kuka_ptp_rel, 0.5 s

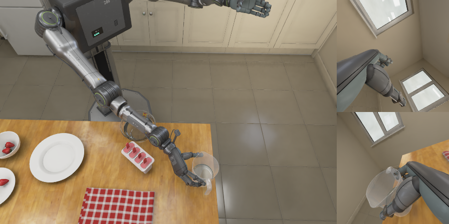R joints 59 6 29 -6 -18 90, 1013 -136 105, 64 61 -47, 69 -72 0, 114, tips 17 -15 146, 25 123 149, 5 116 150, -15 116 144, -33 116 126. L joints 27 63 111 22 -33 136, 734 457 522, 73 -67 17, -67 -74 -7, 114, tips 18 13 147, 25 -124 148, 5 -124 149, -15 -125 145, -33 -123 122. Torso joints 826. Camera 1194 -516 1138, -41 39 -82, 69 73 0

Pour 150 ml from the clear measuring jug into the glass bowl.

R: PTP_REL {A1 -0.05, A2 0.02, A3 0.17, A4 0.07, A5 -0.12, A6 -0.08}
R: GRIP(102.4)
R: SET_thumb({thumb_x -0.7, thumb_y -1.2, thumb_z -0.1})
